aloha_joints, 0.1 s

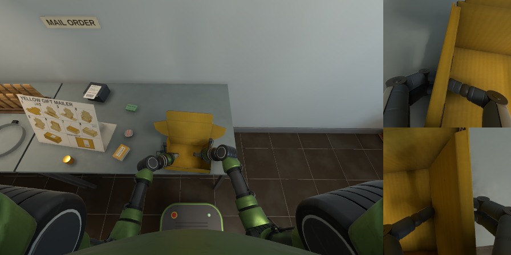R joints -13 -12 96 41 -62 90, 429 -85 12, 25 1 -97, -10 -99 -3, 41, tips 0 -28 128, 12 30 129, -12 30 129. L joints -6 -18 95 46 -49 60, 452 138 9, 58 6 -81, 1 -100 -7, 3, tips 0 7 125, 12 -12 129, -12 -13 129. Torso joints 715. Base. Head 0 60. Camera 96 -1 925, 50 0 -87, 0 -100 0
[-0.108, -0.317, 1.659, 0.794, -0.861, 1.053, 0.02, 0.000, 0.007, 0.125, 0.012, -0.012, 0.129, -0.012, -0.013, 0.129, -0.223, -0.215, 1.667, 0.707, -1.075, 1.579, 0.33, 0.000, -0.028, 0.128, 0.012, 0.030, 0.129, -0.012, 0.030, 0.129, 0.715, 0.000, 0.000, 0.000, -0.002, 1.048]

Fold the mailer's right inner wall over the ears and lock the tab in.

[-0.097, -0.315, 1.636, 0.832, -0.864, 1.013, 0.00, 0.000, -0.007, 0.114, 0.012, 0.004, 0.121, -0.012, 0.003, 0.121, -0.223, -0.221, 1.671, 0.679, -1.072, 1.588, 0.25, 0.000, -0.024, 0.127, 0.012, 0.023, 0.128, -0.012, 0.023, 0.128, 0.715, 0.000, 0.000, 0.000, -0.002, 1.048]
